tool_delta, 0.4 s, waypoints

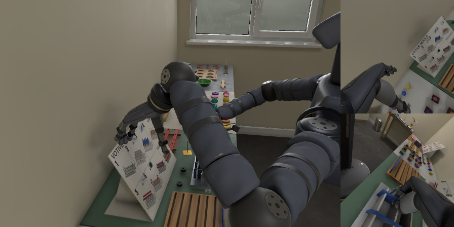R 174 750 1061, 0 100 0, -17 0 -99, 0, tips 15 37 124, 16 53 126, 6 44 66, -10 42 58, -21 40 53. L -66 386 671, 0 100 0, 85 0 -52, 96, tips 15 12 123, 21 -106 124, 4 -106 125, -13 -107 122, -28 -104 102. Base. Camera 813, 0 41 91, 100 1 0

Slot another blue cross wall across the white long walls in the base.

R500500501500500500503t500495500i499505500m500500500r500500500l500500501 L500500500
